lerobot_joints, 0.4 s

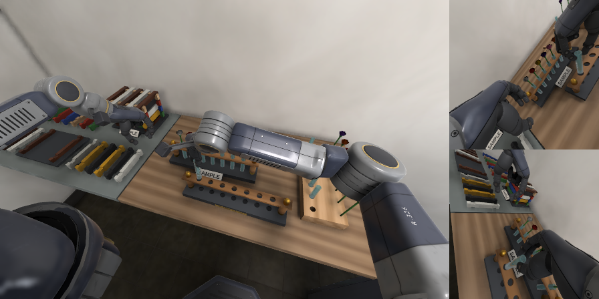R joints -9 83 -80 84 54 -74 54, 428 207 199, -2 5 -100, 77 64 2, 10, tips 14 34 124, 24 60 126, 6 59 125, -10 40 62, -21 40 57. L joints 91 97 -87 94 112 -58 -26, 451 410 228, 0 0 -100, -91 42 0, 32, tips 14 -23 124, 24 -70 125, 6 -70 125, -10 -40 66, -22 -39 59. Torso joints 550. Base. Camera 110 24 631, 66 19 -73, 27 -96 0
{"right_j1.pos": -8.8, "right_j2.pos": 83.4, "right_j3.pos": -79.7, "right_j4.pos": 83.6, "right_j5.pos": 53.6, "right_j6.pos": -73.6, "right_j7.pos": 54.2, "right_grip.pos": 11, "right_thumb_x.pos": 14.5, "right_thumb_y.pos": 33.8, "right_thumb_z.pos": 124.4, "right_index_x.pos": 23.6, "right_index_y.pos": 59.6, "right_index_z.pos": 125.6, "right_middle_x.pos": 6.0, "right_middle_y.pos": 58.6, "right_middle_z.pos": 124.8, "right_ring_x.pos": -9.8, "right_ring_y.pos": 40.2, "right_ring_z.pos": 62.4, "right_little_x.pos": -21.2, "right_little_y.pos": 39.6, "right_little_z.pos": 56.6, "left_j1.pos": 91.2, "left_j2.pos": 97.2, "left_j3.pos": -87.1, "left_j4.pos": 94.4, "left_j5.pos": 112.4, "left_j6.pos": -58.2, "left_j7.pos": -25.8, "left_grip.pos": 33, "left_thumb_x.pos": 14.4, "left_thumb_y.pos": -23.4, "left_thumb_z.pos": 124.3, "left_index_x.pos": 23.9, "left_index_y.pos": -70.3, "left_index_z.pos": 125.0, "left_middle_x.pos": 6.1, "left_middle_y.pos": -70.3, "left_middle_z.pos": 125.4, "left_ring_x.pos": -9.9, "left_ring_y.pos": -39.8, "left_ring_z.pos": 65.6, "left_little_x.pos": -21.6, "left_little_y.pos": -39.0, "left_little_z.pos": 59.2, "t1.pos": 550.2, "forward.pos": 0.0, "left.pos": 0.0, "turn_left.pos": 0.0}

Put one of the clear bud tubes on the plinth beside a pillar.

{"right_j1.pos": -8.4, "right_j2.pos": 79.9, "right_j3.pos": -81.7, "right_j4.pos": 83.6, "right_j5.pos": 50.2, "right_j6.pos": -71.1, "right_j7.pos": 55.0, "right_grip.pos": 0, "right_thumb_x.pos": 15.5, "right_thumb_y.pos": 38.3, "right_thumb_z.pos": 123.4, "right_index_x.pos": 23.0, "right_index_y.pos": 56.1, "right_index_z.pos": 124.6, "right_middle_x.pos": 5.9, "right_middle_y.pos": 57.8, "right_middle_z.pos": 124.4, "right_ring_x.pos": -9.8, "right_ring_y.pos": 40.3, "right_ring_z.pos": 62.2, "right_little_x.pos": -20.9, "right_little_y.pos": 39.6, "right_little_z.pos": 56.6, "left_j1.pos": 91.2, "left_j2.pos": 97.2, "left_j3.pos": -87.1, "left_j4.pos": 94.4, "left_j5.pos": 112.4, "left_j6.pos": -58.2, "left_j7.pos": -25.8, "left_grip.pos": 33, "left_thumb_x.pos": 14.1, "left_thumb_y.pos": -23.2, "left_thumb_z.pos": 124.3, "left_index_x.pos": 24.0, "left_index_y.pos": -70.3, "left_index_z.pos": 125.0, "left_middle_x.pos": 6.1, "left_middle_y.pos": -70.4, "left_middle_z.pos": 125.3, "left_ring_x.pos": -9.9, "left_ring_y.pos": -39.9, "left_ring_z.pos": 65.1, "left_little_x.pos": -21.4, "left_little_y.pos": -39.0, "left_little_z.pos": 59.2, "t1.pos": 550.2, "forward.pos": 0.1, "left.pos": 0.0, "turn_left.pos": 0.0}
